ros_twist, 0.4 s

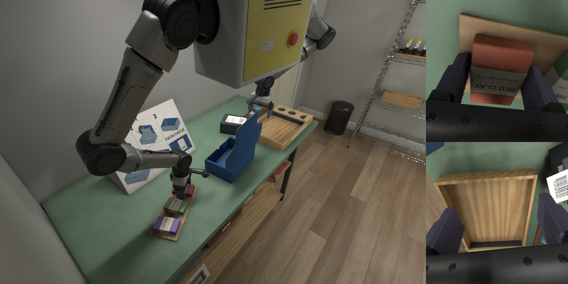R 162 -317 199, 0 0 -100, 98 22 0, 94. L 142 206 24, 0 0 -100, -59 81 0, 67. Base. Camera -437 538 768, 60 -53 -60, -67 -74 -1

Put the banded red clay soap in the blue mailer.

right_twist: {linear: {x: 0.000, y: 0.000, z: 0.000}, angular: {x: 0.00, y: 0.00, z: 0.00}}
right_gripper: {position: 0.094}
left_twist: {linear: {x: -0.001, y: 0.000, z: -0.001}, angular: {x: 0.00, y: 0.00, z: 0.00}}
left_gripper: {position: 0.053}
cmd_vel: {linear: {x: 0.000, y: 0.000}, angular: {z: 0.000}}
